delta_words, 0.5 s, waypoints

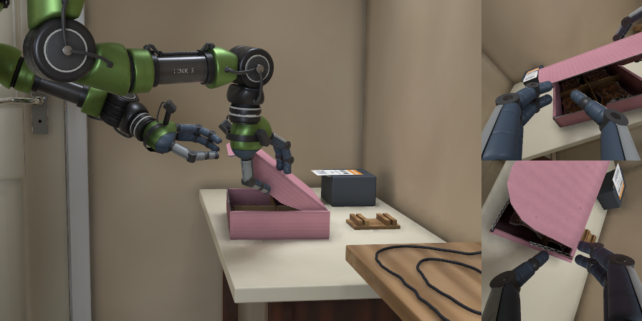R 66 240 1441, 42 76 49, 59 -64 49, 41, tips 0 -29 145, 12 31 147, -12 27 146. L -61 210 1622, 97 26 6, -6 41 -91, 27, tips 0 22 145, 12 -22 146, -12 -22 146. Base. Camera 366, 0 14 99, 100 -1 0

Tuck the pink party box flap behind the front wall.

R left 6 down 23 tipaway 0 close 2t500500500i500494499m500499500 L right 19 up 8 near 36 tipaway 35 cw 22 tipleft 17 open 1t500500500i500500500m500500500 B500500500
